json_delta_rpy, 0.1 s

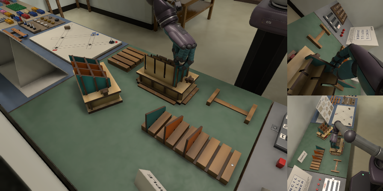R 542 -194 922, 21 5 -98, -4 100 4, 1, tips 15 39 124, 23 54 126, 6 54 125, -10 43 56, -22 42 51. Base. Camera 1015 41 1277, -55 -47 -69, -63 78 -2

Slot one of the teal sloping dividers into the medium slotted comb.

{"arm": {"position": {"x": 0.1, "y": -0.3, "z": -1.6}, "grip": 0.00}}
